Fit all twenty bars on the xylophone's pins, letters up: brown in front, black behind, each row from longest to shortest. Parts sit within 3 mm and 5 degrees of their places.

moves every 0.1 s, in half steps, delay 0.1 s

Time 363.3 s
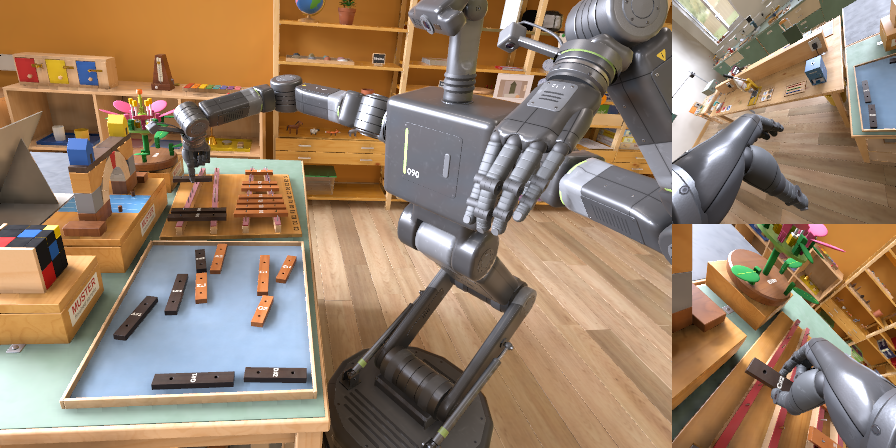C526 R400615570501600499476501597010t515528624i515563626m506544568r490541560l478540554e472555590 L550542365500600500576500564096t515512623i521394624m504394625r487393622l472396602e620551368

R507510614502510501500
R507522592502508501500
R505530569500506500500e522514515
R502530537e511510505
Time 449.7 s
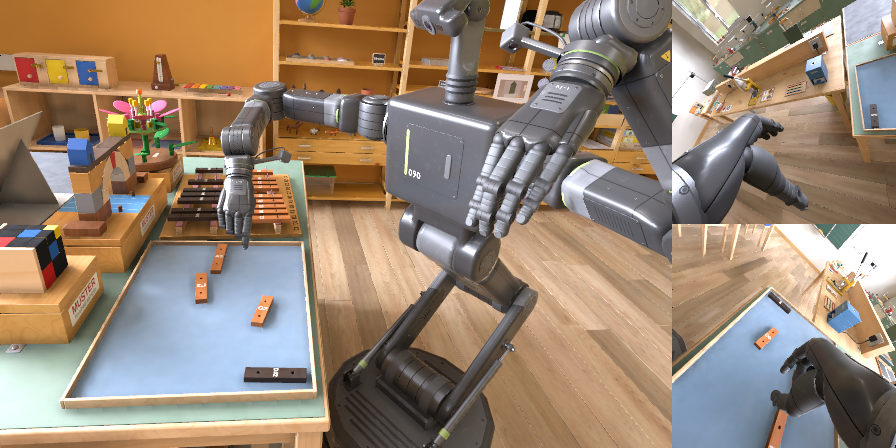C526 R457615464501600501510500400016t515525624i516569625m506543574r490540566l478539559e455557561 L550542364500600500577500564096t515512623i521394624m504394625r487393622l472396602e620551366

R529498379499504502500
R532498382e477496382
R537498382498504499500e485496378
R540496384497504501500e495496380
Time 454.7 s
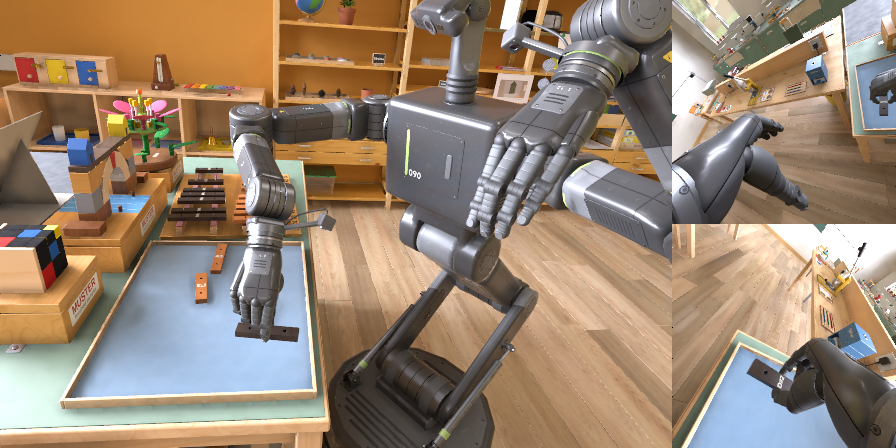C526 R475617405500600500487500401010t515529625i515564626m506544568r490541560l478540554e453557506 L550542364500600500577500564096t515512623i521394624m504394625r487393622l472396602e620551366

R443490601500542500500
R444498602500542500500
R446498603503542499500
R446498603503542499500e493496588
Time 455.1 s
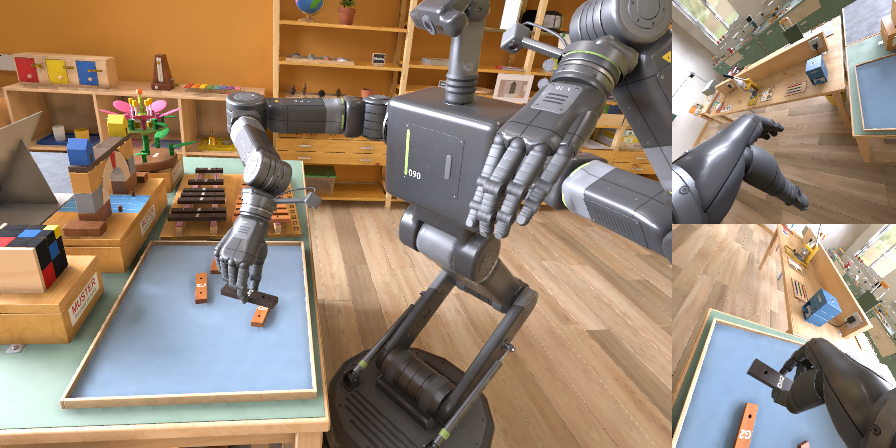C526 R464615425500600499459499409010t515529625i515564626m506544568r490541560l478540554e449557525 L550542364500600500577500564096t515512623i521394624m504394625r487393622l472396602e620551366

R445498600502542501500e498494588
R447498601502542501500e502496588
R448500604502542501500e507502588
R449498602500542500500e511500583
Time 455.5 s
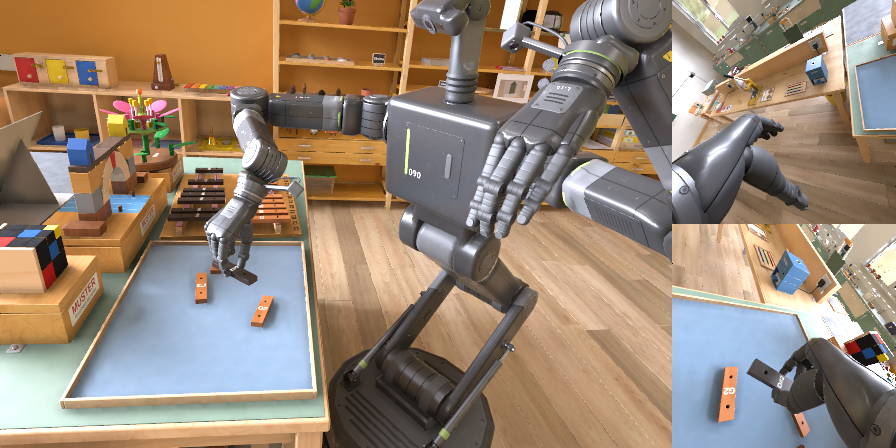C526 R453615445500600500434500424010t515529625i515564626m506544568r490541560l478540554e450556542 L550542364500600500577500564096t515512623i521394624m504394625r487393622l472396602e620551366

R448498604500542500500e516498583
R451498603502542501500e519498580
R453498602502542501500e523500577
R455498603500542500500e527500573
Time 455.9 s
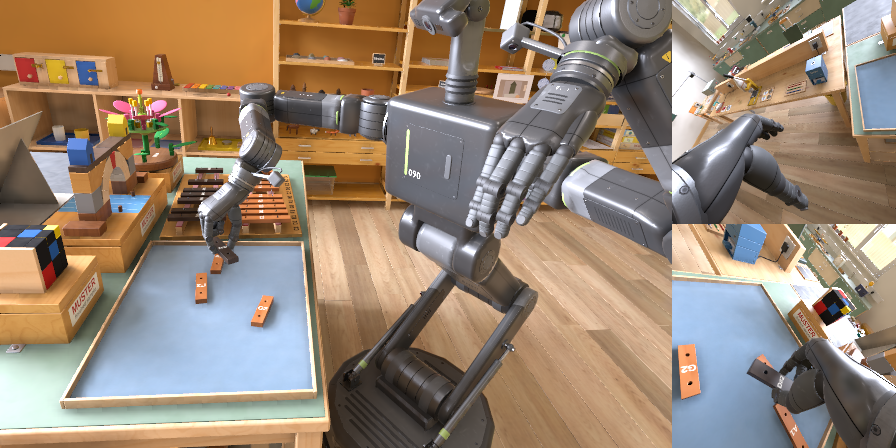C526 R443615465500600500415500447010t515529625i515564626m506544568r490541560l478540554e454556559 L550542364500600500577500564096t515512623i521394624m504394625r487393622l472396602e620551366

R455500603501542498500t502506498e530502572
R455498603502542501500e532498568
R458498602502542501500
R460498601502542501500
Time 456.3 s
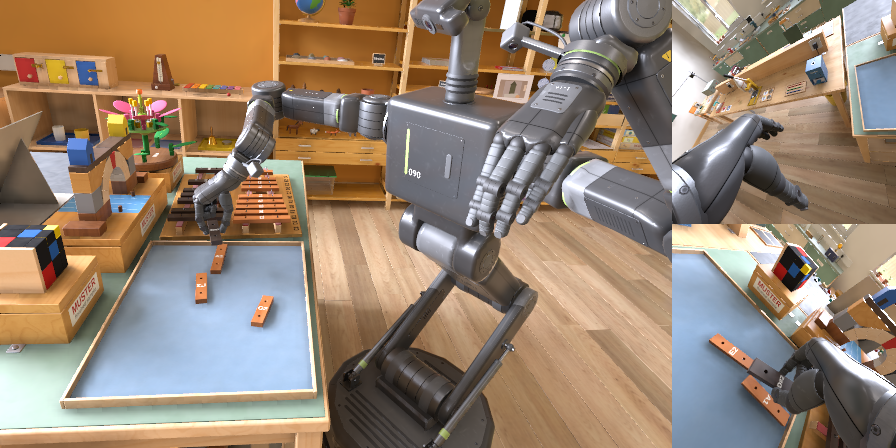C526 R434615486500600500404500474010t516529624i515564626m506544568r490541560l478540554e460556573 L550542364500600500577500564096t515512623i521394624m504394625r487393622l472396602e620551366

R462498602500542500500
R461498604500542500500
R461498604500542500500
R463498604502542501500t499506499
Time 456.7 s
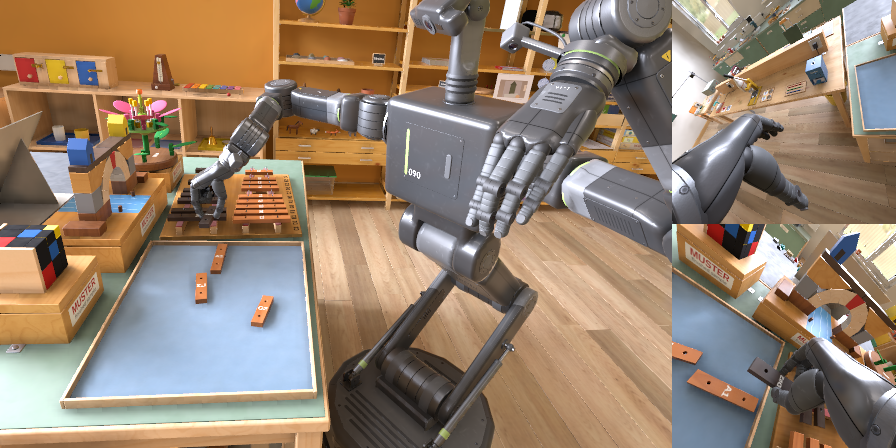C526 R426615506500600499400500502010t516529624i515564626m506544568r490541560l478540554e468556584 L550542364500600500577500564096t515512623i521394624m504394625r487393622l472396602e620551366

R465498605502542501500
R468498604502542501500
R469498602500542500500
R469498602500542500500
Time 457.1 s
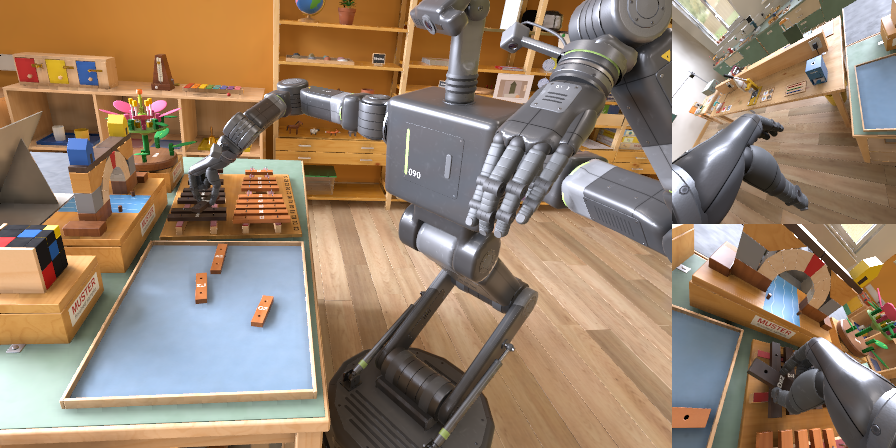C526 R419615527500600500405500531010t515529624i515564626m506544568r490541560l478540554e475556592 L550542364500600500577500564096t515512623i521394624m504394625r487393622l472396602e620551366

R470498605500542500500
R470498603502542501500
R472496604502542501500
R473496602502542501500
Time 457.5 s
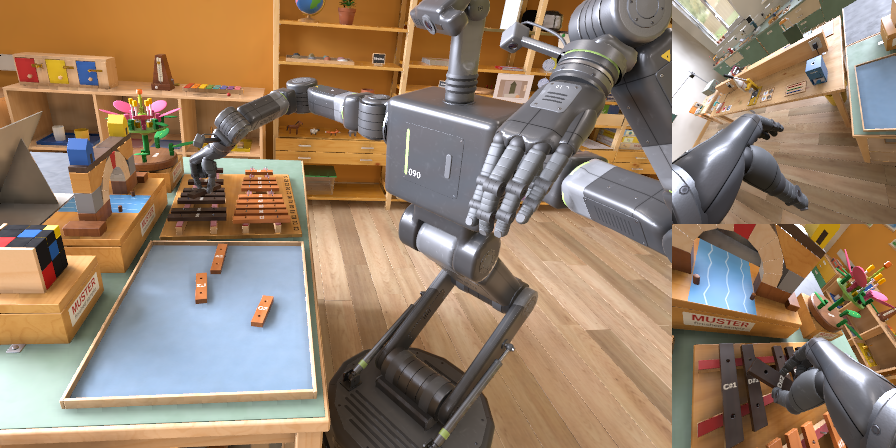C526 R412615548500600500418500558010t515529624i515564626m506544568r490541560l478540554e481556597 L550542364500600500577500564096t515512623i521394624m504394625r487393622l472396602e620551366

R475498603500542500500e516506512
R475498603500542500500e513506511
R475498603500542500500e507504508
R475496603502542501500e501500503
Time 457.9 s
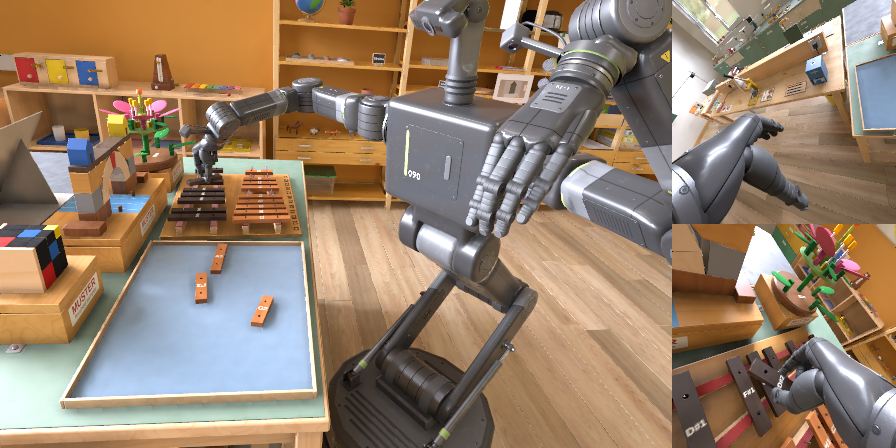C526 R407615569500600499438501579010t515529624i515564626m506544568r490541560l478540554e484556599 L550542364500600500577500564096t515512623i521394624m504394625r487393622l472396602e620551366

R478498605502542501500
R478502602502542501500
R477504604502542501500
R478514592502538501500
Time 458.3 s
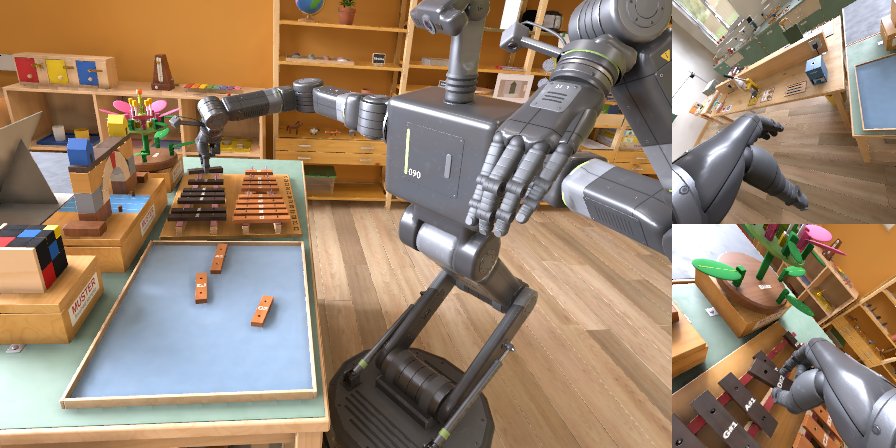C526 R402616590500600499464501593010t515529624i515564626m506544568r490541560l478540554e483556598 L550542364500600500577500564096t515512623i521394624m504394625r487393622l472396602e620551366

R484526575502530501500
R490532548502520501500t501505499
R497528525500510500500
R499518506500504500500
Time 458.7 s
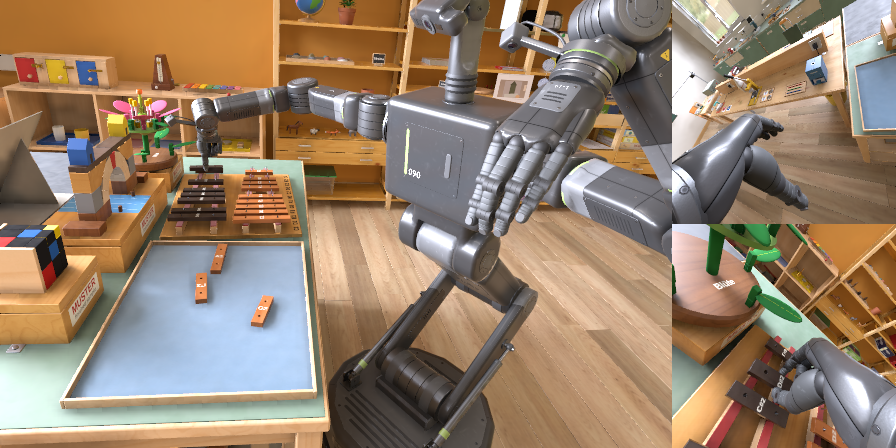C526 R399621604500600500482500598010t515529624i515564626m506544568r490541560l478540554e479556596 L550542364500600500577500564096t515512623i521394624m504394625r487393622l472396602e620551366

hold
hold
hold
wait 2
R503498495
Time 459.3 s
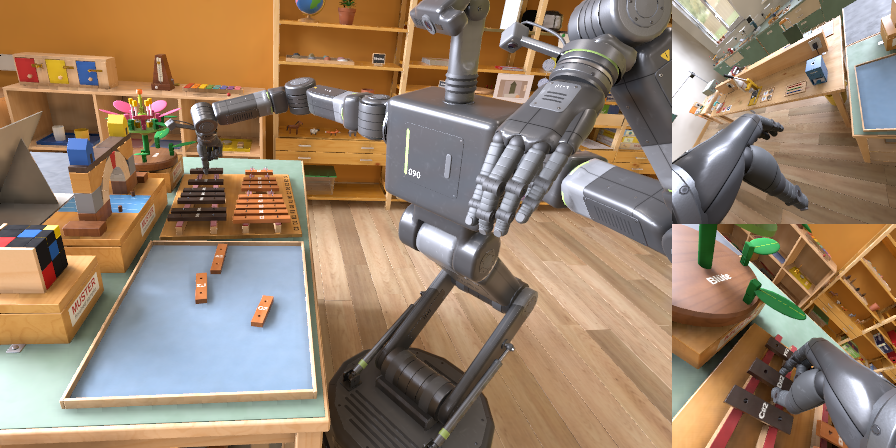C526 R399623604500600500483500599010t516529624i515564626m506544568r490541560l478540554e479556595 L550542364500600500577500564096t515512623i521394624m504394625r487393622l472396602e620551366

hold
R502496496
R501496498
hold
hold
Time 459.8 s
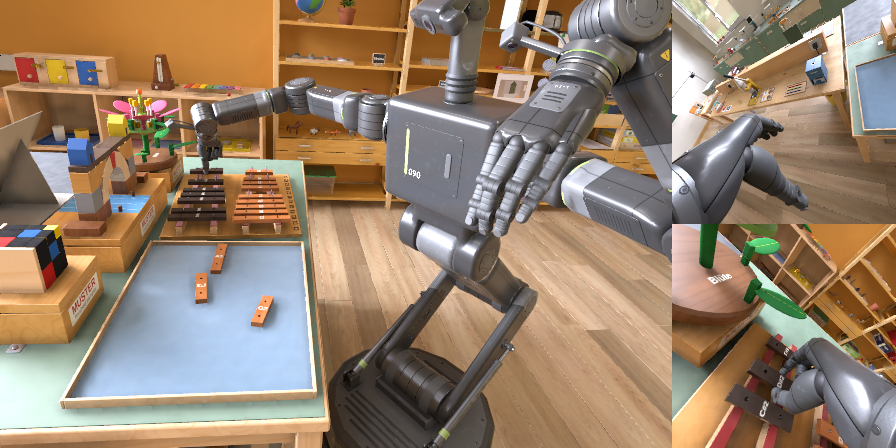C526 R399623603500600500483500599010t516529624i515564626m506544568r490541560l478540554e479556595 L550542364500600500577500564096t515512623i521394624m504394625r487393622l472396602e620551366

R501500498500498500500
R502502496
R504506497
R503508499
R503510499
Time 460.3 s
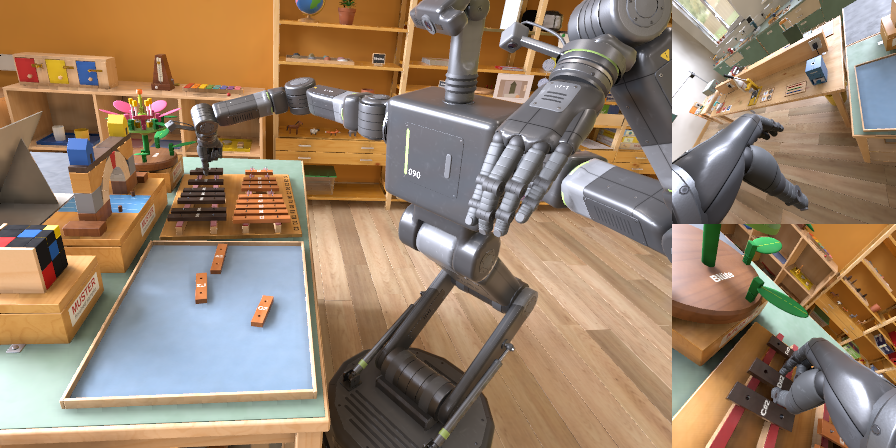C526 R399624603500600500482500598010t516529624i515564626m506544568r490541560l478540554e479556595 L550542364500600500577500564096t515512623i521394624m504394625r487393622l472396602e620551366

R501512498
hold
hold
hold
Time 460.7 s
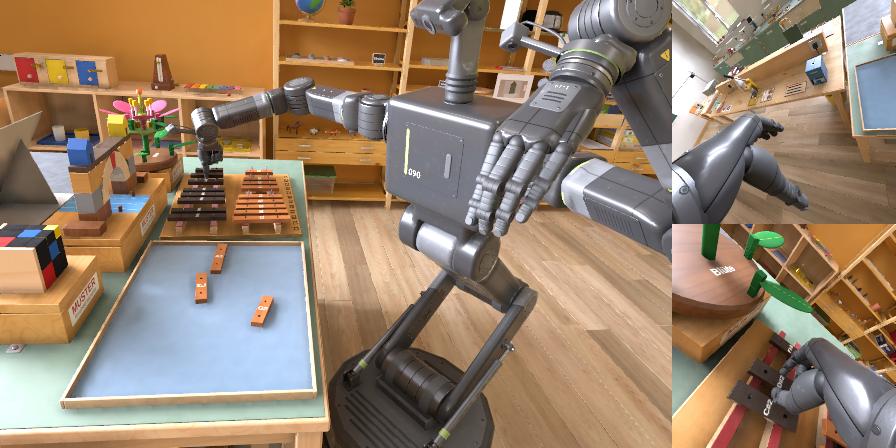C526 R399627603500600500482500598010t516529624i515564626m506544568r490541560l478540554e478556595 L550542364500600500577500564096t515512623i521394624m504394625r487393622l472396602e620551366

R501506498t500504499i500496498
R501512498t500501500i500498500
R503510499t500499500i500501500
Rt500499500i500501500
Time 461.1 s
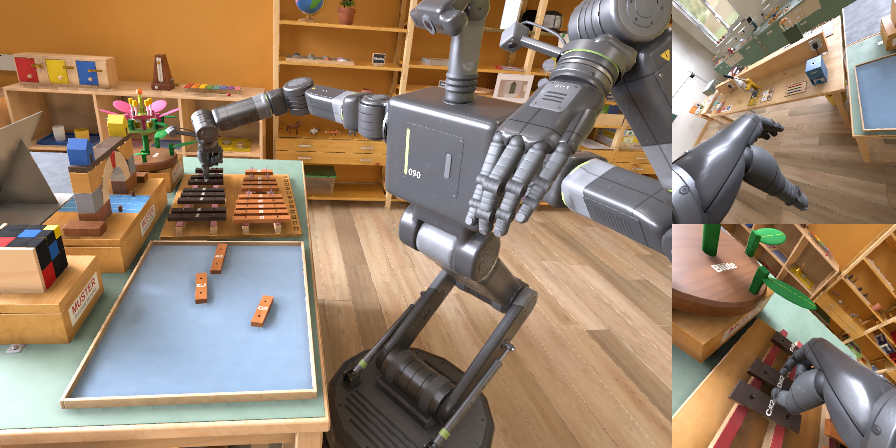C526 R399629603500600500482500598011t515529624i515565626m506544568r490541560l478540554e478557594 L550542364500600500577500564096t515512623i521394624m504394625r487393622l472396602e620551366

Rt500497500i500502500
R501496498t500497500i500502500
R501486498t500494500i500504500
R501472494500498500500t500493500
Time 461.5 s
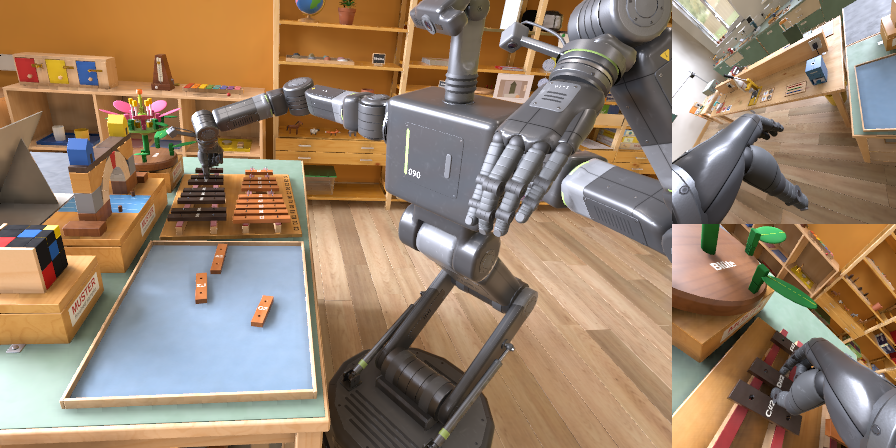C526 R399628603500600500482500598014t516527624i515568626m506544568r490541560l478540554e478557595 L550542364500600500577500564096t515512623i521394624m504394625r487393622l472396602e620551366

R505450480500494500500t500493500
R510434460500488500500t500495500
R518440431500478500500t500501500m500500502r500500502l500500502
R523456402500468500500t500503500m500499504
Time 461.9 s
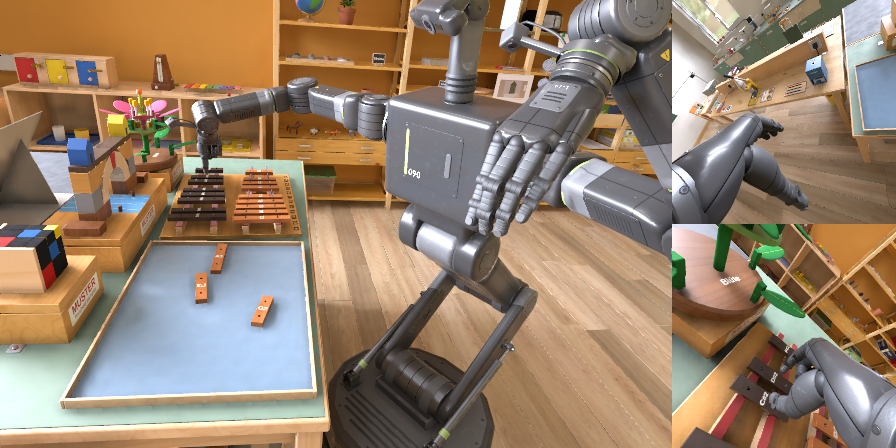C526 R401618596500600500474500597021t516521624i515570626m506544568r490541560l478540555e482556597 L550542364500600500577500564096t515512623i521394624m504394625r487393622l472396602e620551366

R526478386500464500500i500499499m500499505
R527492380500462500500t499502500r500500502l500500502
R528498378500462500500m500500502r500500502
R528498378500462500500m500500502r500500502
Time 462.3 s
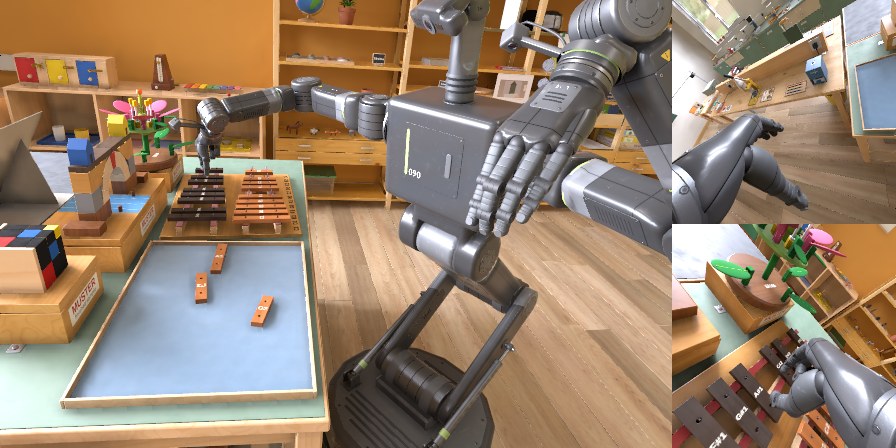C526 R406615573500600500450500587017t515524624i515569625m506543573r490541563l478540557e482555598 L550542364500600500577500564096t515512623i521394624m504394625r487393622l472396602e620551366

R529498379500462500500r500500502l501500501
R528500381498462499500
R528500381498462499500l501500501
R528498381501462498500r500499501l500499501
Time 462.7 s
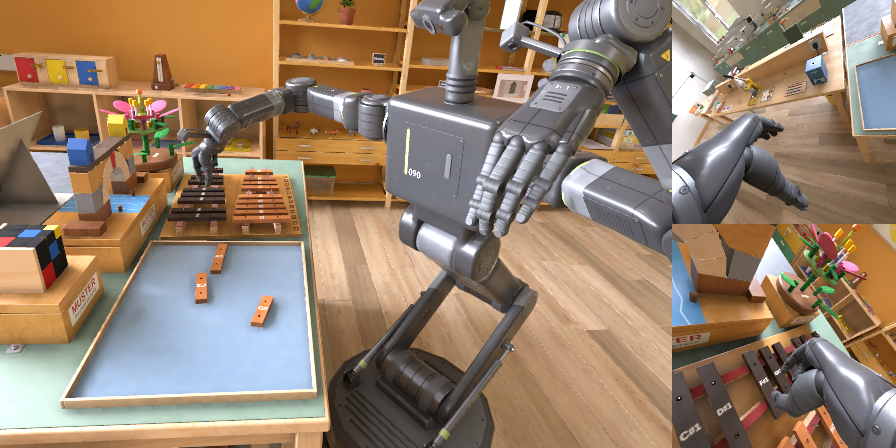C526 R412615549500600500429500571017t515524624i515569625m507543574r490541565l479540558e477556594 L550542364500600500577500564096t515512623i521394624m504394625r487393622l472396602e620551366

R528498381501462498500
R528498378498462499500e455502459
R528498378498462499500e454496452
R527498380500462500500e453496444
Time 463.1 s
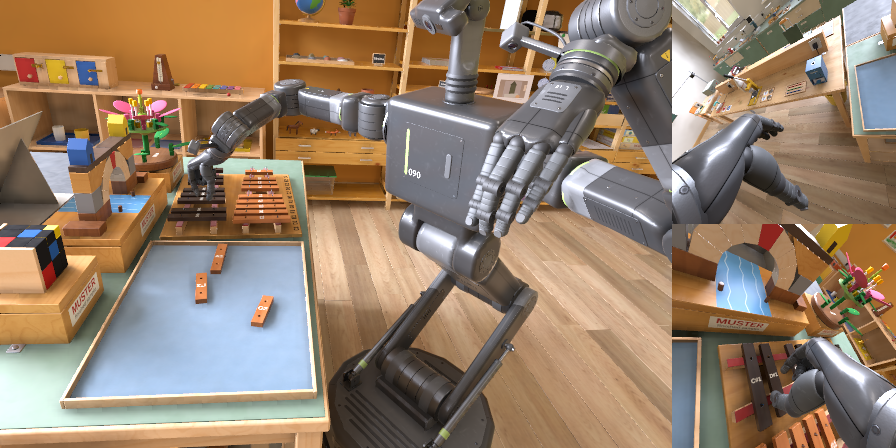C526 R417615525500600500413500550017t515524624i515569625m507543574r490540566l478539559e469556585 L550542364500600500577500564096t515512623i521394624m504394625r487393622l472396602e620551366

R528500382500462500500e455498441
R528500381498462499500e456498435
R529498379498462499500e457498428
R528498381500462500500e459498425
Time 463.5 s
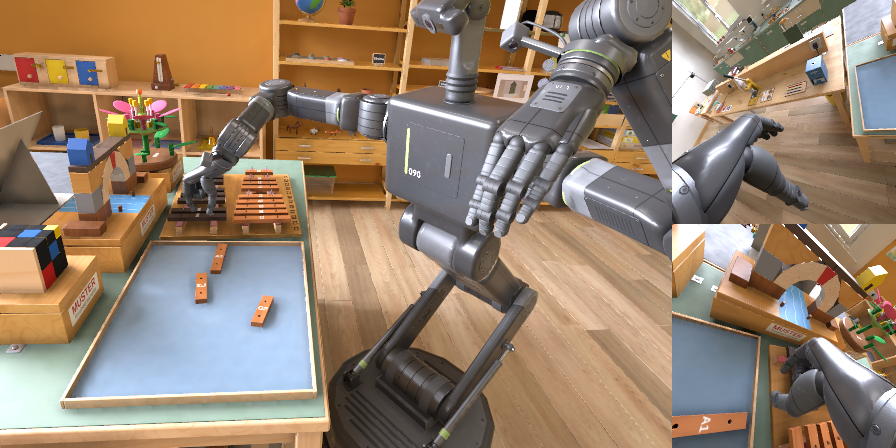C526 R423615501500600500403500526017t515524624i515569625m507543574r490540566l478539559e460556572 L550542364500600500577500564096t515512623i521394624m504394625r487393622l472396602e620551366

R528498381500460500500
R528498382497462501500
R528500382498462499500
R529510385498464499500e475502417
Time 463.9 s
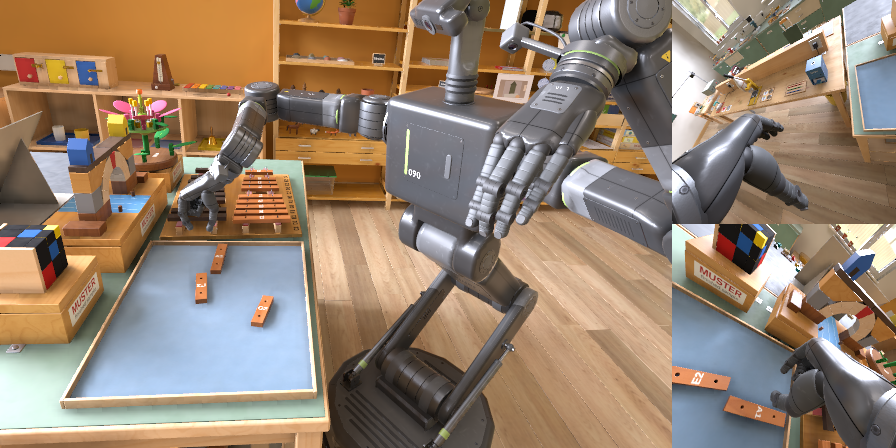C526 R428615477500600500400500499017t515524624i515569625m507543574r490540566l478539559e453556556 L550542364500600500577500564096t515512623i521394624m504394625r487393622l472396602e620551366

R527528389498464499500e481508415
R524548403499468502500e486518427
R518560431499476502500
R513562460497486501500
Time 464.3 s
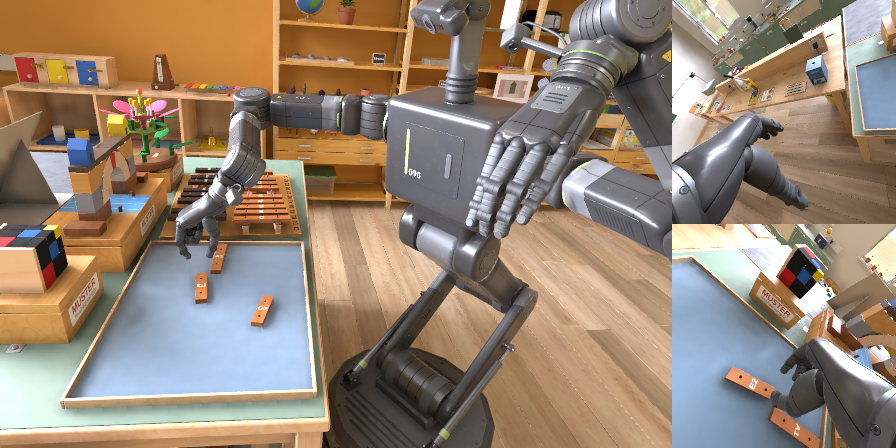C526 R433624457500600501403500477017t515524624i515569625m507543574r490540566l478539559e450559540 L550543364500600500577500564096t515512623i521394624m504394625r487393622l472396602e620551366

R505548485498494499500
R502534496
R499514502
hold
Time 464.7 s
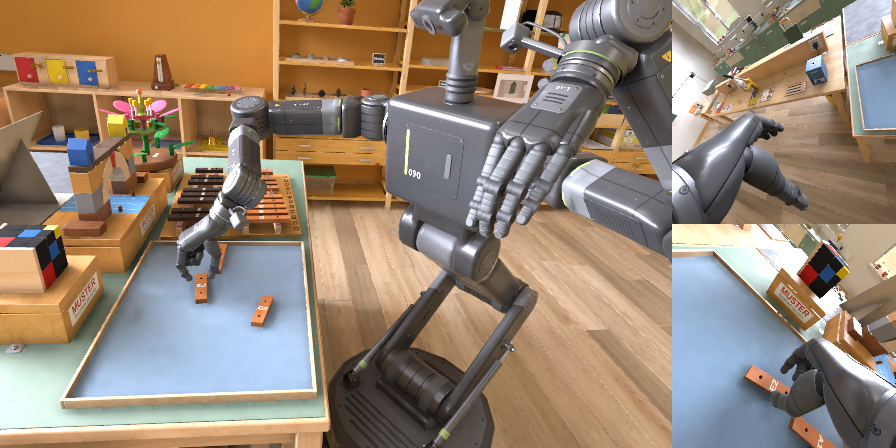C526 R433631455500600500403500475017t515524624i515569625m507543574r490540566l478539559e450563538 L550542364500600500577500564096t515512623i521394624m504394625r487393622l472396602e620551366

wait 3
R500500504
hold
R500500504
hold
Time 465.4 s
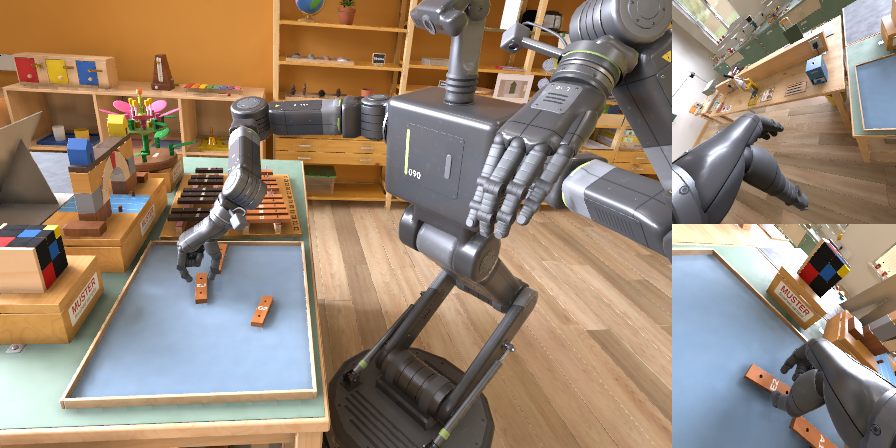C526 R433632455500600500403500475017t515524624i515569625m507543574r490540566l478539559e450563538 L550542364500600500577500564096t515512623i521394624m504394625r487393622l472396602e620551366

R501498503
hold
R501498503
R501508503
R501522503
R501528503
R499522502
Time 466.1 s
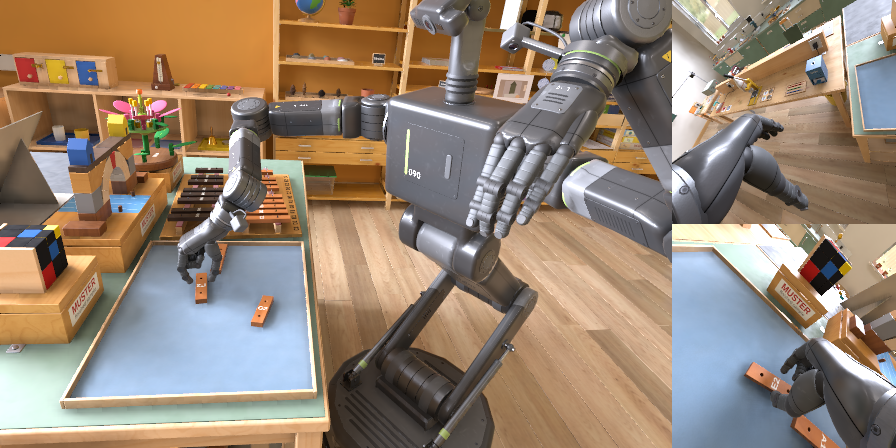C526 R434635455500600500403500475017t515524624i515569625m507543574r490540566l478539559e450565538 L550542364500600500577500564096t515512623i521394624m504394625r487393622l472396602e620551366

R501512503
hold
hold
R500498500
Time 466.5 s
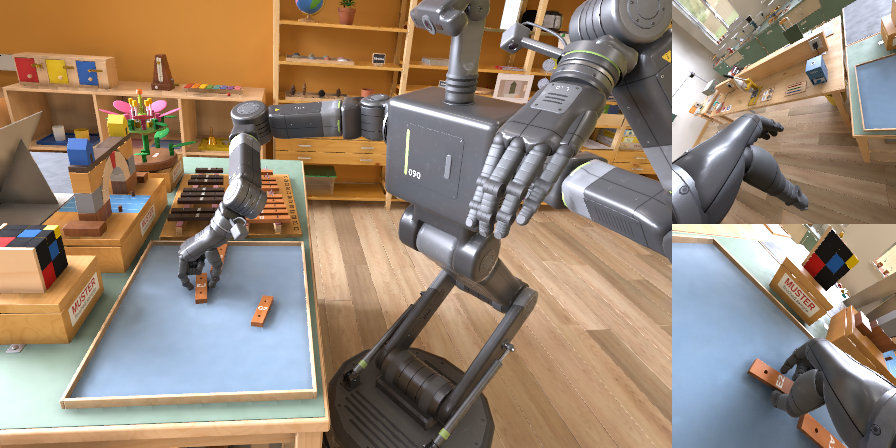C526 R433637455500600500403500475017t515524624i515569625m507543574r490540566l478539559e450566538 L550542364500600500577500564096t515512623i521394624m504394625r487393622l472396602e620551366

hold
Rt500504500i500496500
hold
R501498503t500504500i500496500
Rt500504500i500496500
Rt500504500i500496500
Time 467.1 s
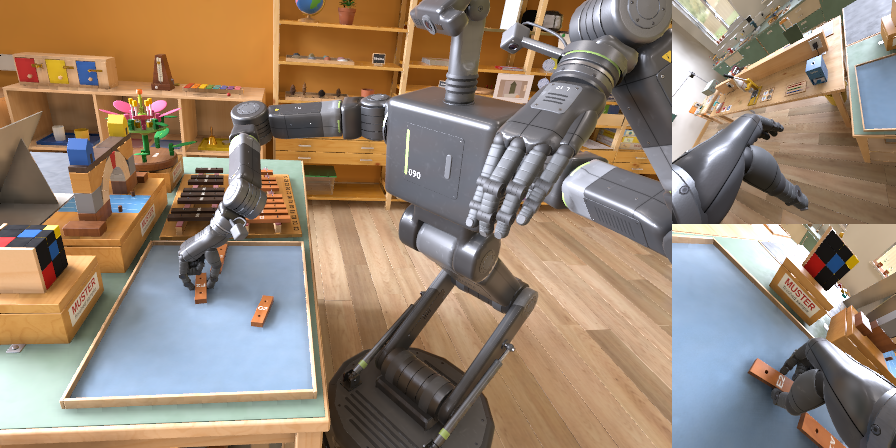C526 R433637455500600500403500475011t515528624i515565625m507543574r490540566l478539559e450566538 L550542364500600500577500564096t515512623i521394624m504394625r487393622l472396602e620551366

Rt500501500i500499500
Rt500504499i500496499m500501498r500500499l501500499
Rm500500497r500500497l501500497
R501492503t501506499i501494499m500500497
R502482501t500505499m500500497r500500497e498486499
R500460504m500500497r500500497l500501498
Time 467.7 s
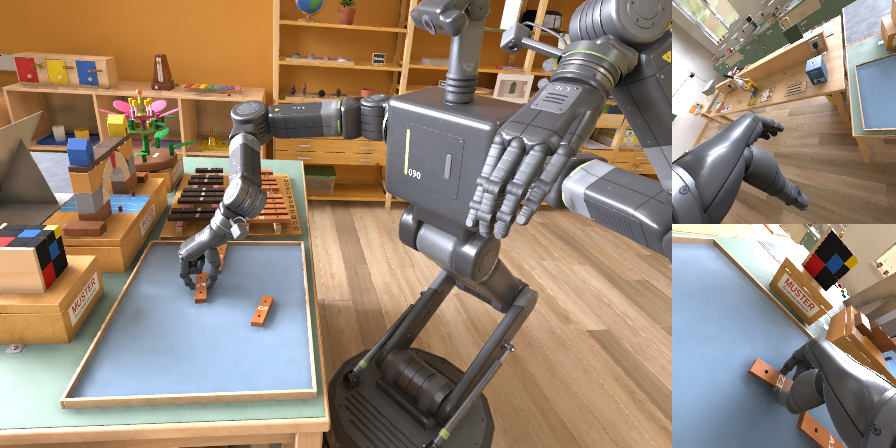C526 R433636455500600500403500475010t515529624i515565626m507543571r490540563l479539556e450565538 L550542364500600500577500564096t515512623i521394624m504394625r487393622l472396602e620551366

R498436513499504502500m500500497r500501498
R493418532500510500500
R490412557500516500500
R487426583500524500500e510464567
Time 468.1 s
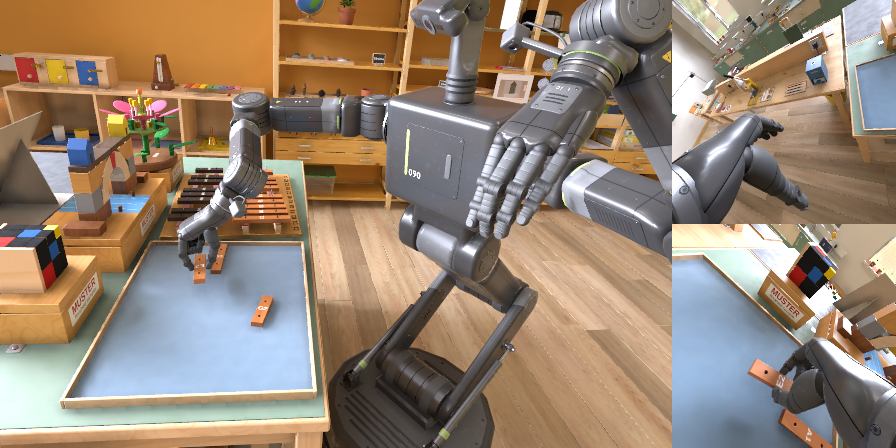C526 R432622461500600500402500480010t515529624i516564626m507543568r490541561l478540555e450559544 L550542364500600500577500564096t515512623i521394624m504394625r487393622l472396602e620551366

R486448604500532500500e516476577
R484474617500534500500e524488585
R483490623501536498500e529496587
R484496621500538500500
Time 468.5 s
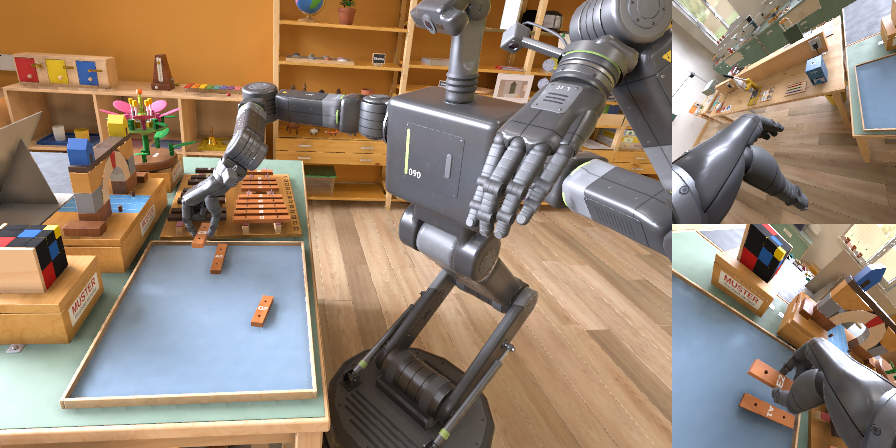C526 R429615483500600499400500503010t515529624i516564626m507543568r490541561l478540555e455556561 L550542364500600500577500564096t515512623i521394624m504394625r487393622l472396602e620551366

R486498622502538501500
R490498622502536501500
R492498623503536499500
R494498624501538498500
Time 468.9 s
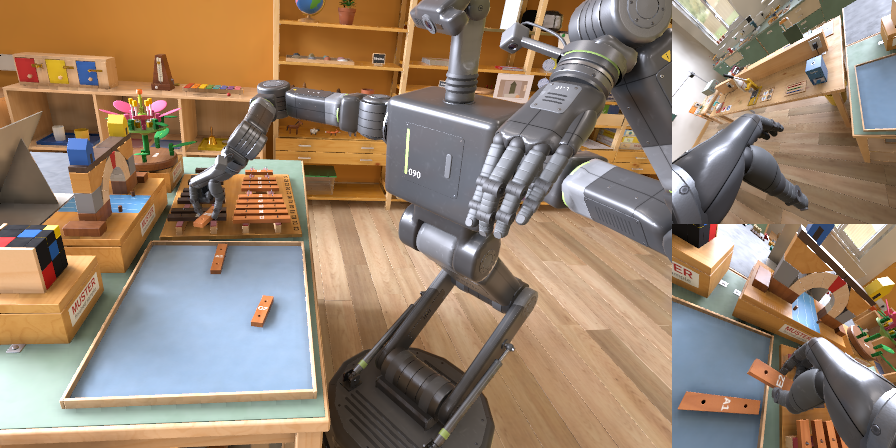C526 R427615507500600500404500528010t515529624i516564626m507543568r490541561l478540555e463556578 L550542364500600500577500564096t515512623i521394624m504394625r487393622l472396602e620551366

R497498623500538500500
R501498623500536500500
R506498622502536501500
R508498622502536501500
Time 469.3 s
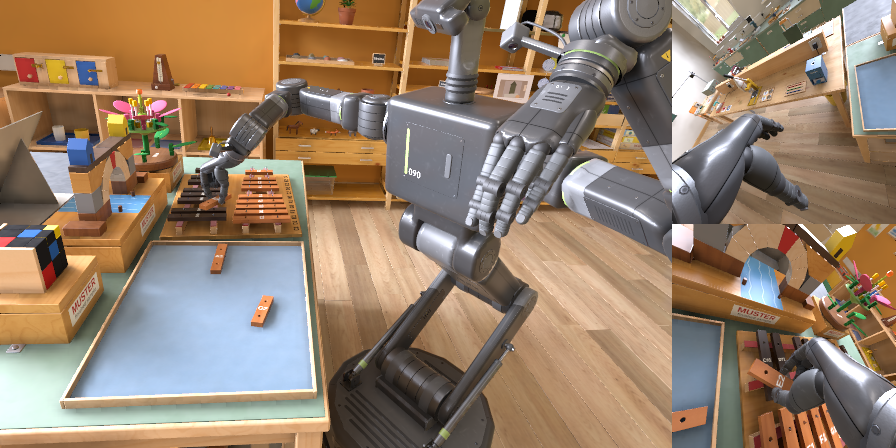C526 R427615532500600500415500552010t515529624i516564626m507543568r490541561l478540555e476556592 L550542364500600500577500564096t515512623i521394624m504394625r487393622l472396602e620551366

R509498620502536501500e568504557
R511498621500536500500
R515498621500536500500
R518496620500534500500
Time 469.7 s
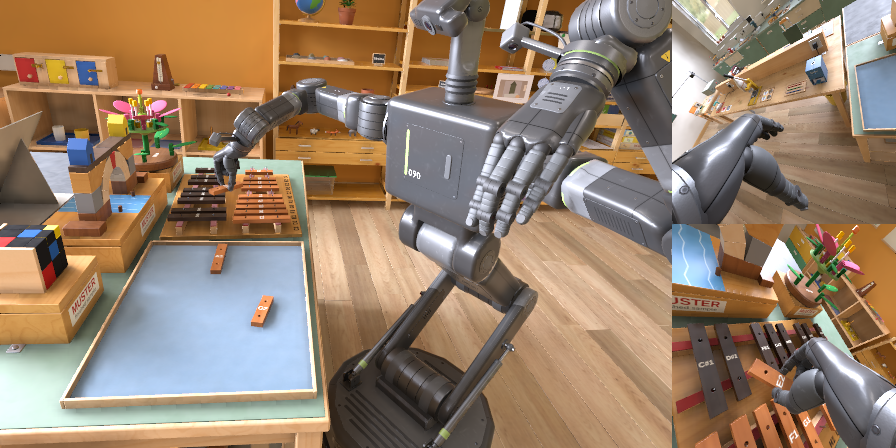C526 R429615556500600499430500572010t515529624i516564626m507543568r490541561l478540555e491556603 L550542364500600500577500564096t515512623i521394624m504394625r487393622l472396602e620551366

R521498619501534498500t501505499m500501499r500501499l500500499e572504535
R523498620503534499500
R523498618502534501500
R526498617502534501500
